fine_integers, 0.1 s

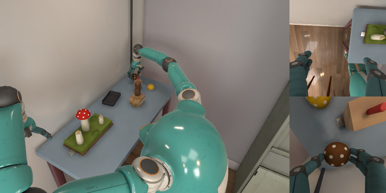R 569 -588 64, 13 -3 -99, 26 97 0, 59, tips 0 -41 145, 12 36 146, -12 35 147. L 432 348 280, 1 0 -100, 0 -100 0, 126, tips 0 75 145, 12 -74 147, -12 -74 147. Base. Camera -100 548 865, 36 -71 -61, -88 -48 5
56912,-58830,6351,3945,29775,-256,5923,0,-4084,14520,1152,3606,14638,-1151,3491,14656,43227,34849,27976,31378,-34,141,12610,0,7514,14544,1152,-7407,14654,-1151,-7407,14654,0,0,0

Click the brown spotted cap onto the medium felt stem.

56450,-55248,10263,2564,30031,-231,4476,0,-1357,13939,1152,1515,14236,-1152,1431,14246,43211,34888,27948,31376,-31,143,12610,0,7515,14544,1152,-7409,14653,-1152,-7409,14653,-8,-1,1
